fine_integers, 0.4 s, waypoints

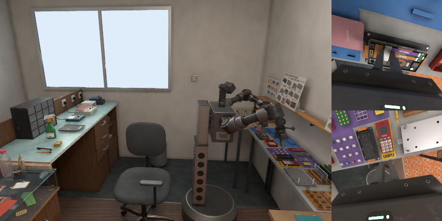R 476 -299 1014, 25 0 -97, 0 -100 -1, 13. L 544 281 891, 0 0 -100, -1 -100 0, 16. Base. Camera -318 -1877 1754, -7 96 -29, 100 7 0
47584,-29925,101373,-31111,87,-4005,1280,54424,28069,89076,-31410,194,-23,1645,0,0,0

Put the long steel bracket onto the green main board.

47585,-29918,101373,-31112,87,-4004,1280,54421,28063,88922,-31410,196,-16,2216,-3,0,-2
